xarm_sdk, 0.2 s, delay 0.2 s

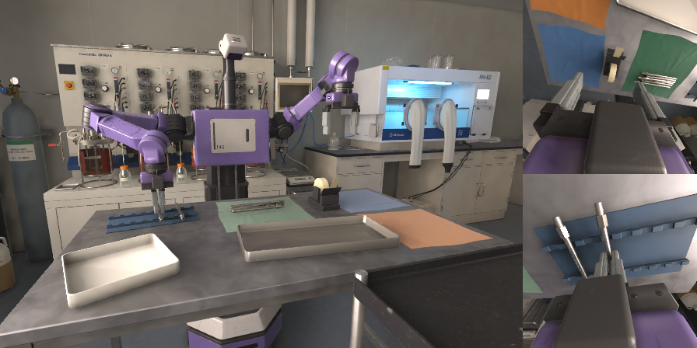R 417 -309 34, 0 0 -100, 12 -99 0, 9. L 509 292 281, 0 0 -100, 0 -100 0, 94. Base. Camera 1364 -243 330, -94 28 -20, 29 96 0
right.set_servo_cartesian([417.4, -309.4, 33.9, -179.9, 0.1, 7.1])
right.set_gripper_position(81)
left.set_servo_cartesian([509.4, 291.7, 281.1, -180.0, 0.0, 0.0])
left.set_gripper_position(850)
base.move(0.0, 0.0, 0.0)

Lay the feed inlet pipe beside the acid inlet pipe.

right.set_servo_cartesian([415.5, -292.1, 74.6, -179.9, -0.1, 11.2])
right.set_gripper_position(0)
left.set_servo_cartesian([509.2, 291.9, 281.2, -180.0, 0.0, 0.0])
base.move(-0.1, 0.0, 0.0)
